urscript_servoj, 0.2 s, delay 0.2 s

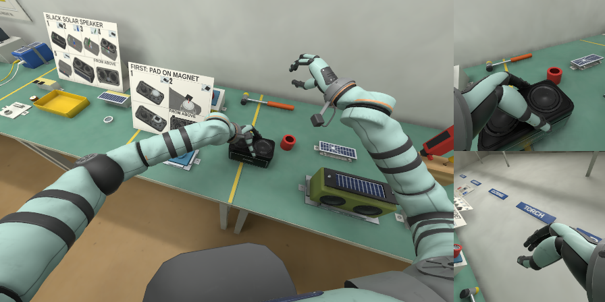R joints 20 53 2 126 40 -41 41, 547 -268 301, 78 25 -57, 55 18 82, 21, tips 13 23 104, 17 56 105, 4 57 105. L joints 70 15 -65 77 68 -48 74, 489 -182 75, -29 -53 -80, -90 44 4, 80, tips 14 8 104, 17 -85 106, 3 -84 105. Torso joints 238. Base. Head -8 47. Camera 139 -14 553, 57 -10 -81, -15 -99 2
servoj([0.3540, 0.9214, 0.0334, 2.1981, 0.7056, -0.7243, 0.7129]) # right
rq_move(189) # right
set_thumb([0.013, 0.023, 0.104]) # right
set_index([0.017, 0.056, 0.105]) # right
set_middle([0.004, 0.057, 0.105]) # right
servoj([1.2210, 0.2637, -1.1427, 1.3505, 1.1866, -0.8344, 1.2990]) # left
rq_move(3) # left
set_thumb([0.014, 0.008, 0.104]) # left
set_index([0.017, -0.085, 0.106]) # left
set_middle([0.003, -0.084, 0.105]) # left
set_torso([0.238])
set_base([0.000, 0.000, 0.0000])
set_head([-0.1474, 0.8181])

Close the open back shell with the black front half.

servoj([0.3550, 0.9221, 0.0321, 2.1939, 0.7063, -0.7211, 0.7111]) # right
rq_move(188) # right
set_thumb([0.012, 0.023, 0.105]) # right
servoj([1.2081, 0.2548, -1.1476, 1.3303, 1.1794, -0.8156, 1.2782]) # left
rq_move(51) # left
set_thumb([0.015, -0.041, 0.102]) # left
set_index([0.016, -0.063, 0.109]) # left
set_middle([0.004, -0.065, 0.104]) # left
